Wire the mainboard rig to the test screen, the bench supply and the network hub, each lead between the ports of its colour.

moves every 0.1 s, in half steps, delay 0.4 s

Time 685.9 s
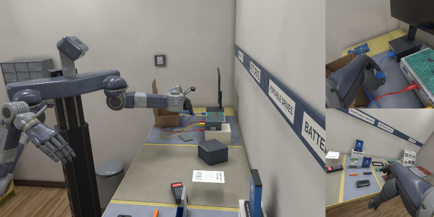C517 R411590450545589501564469430096t515488623i521606624m504606625r487607622l472604602e334622462 L539634675537593495485500401008t516469624i515438625m507455563r490457557l478458551e507584575

L531516496500504500500
L536520494
L538520495500502500500
L538518495500504500500
L533514494
L526506495
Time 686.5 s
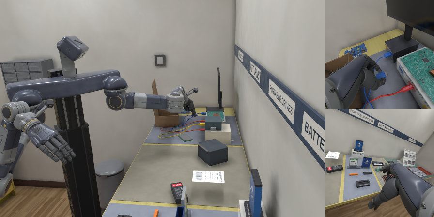C517 R411590450545589501564469430096t515488623i521606624m504606625r487607622l472604602e334622462 L544637674537593494484500401008t516469624i515438625m507455563r490457557l478458551e507586576

L517502498
L510500499e501496501
L507498499
L506496497
L507496496
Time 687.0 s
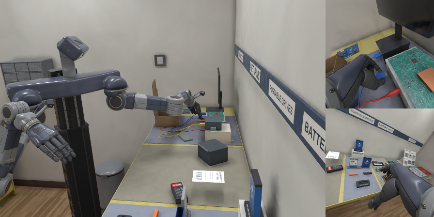C517 R411590450545589501564469430096t515488623i521606624m504606625r487607622l472604602e334622462 L555641672536593493481500402008t516469624i515438625m507455563r490457557l478458551e507589577

L507498496
Lt501491498i502509497
Lt502490498i502511497r500500499
Lt502488497i502513496
L503500497t503484495i503517494
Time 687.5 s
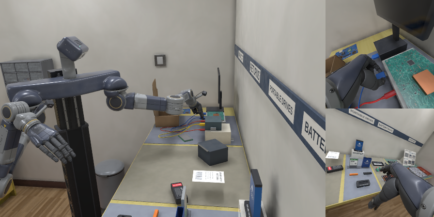C517 R410590450545589501564469430096t515488623i521606624m504606625r487607622l472604602e335622462 L557641672536593493482500402008t515469624i515438625m507455563r490457557l478458551e507589577

L510500493500498500500t504474490i505526489
L516500491500494500500t505471488i506529487
L515500489i506530486
Lm500500499
hold
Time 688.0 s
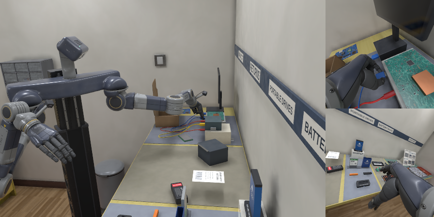C517 R410590450545589501564469430096t515488623i521606624m504606625r487607622l472604602e335622462 L557641672536593493482500402007t514468624i515438625m507455563r490457556l478458551e507589577

Lt507472488
L512504492t508467485i507535483
L519504488499498499500t509462480i509539477
L523506484499494499500i509540477
L522506483i509541476
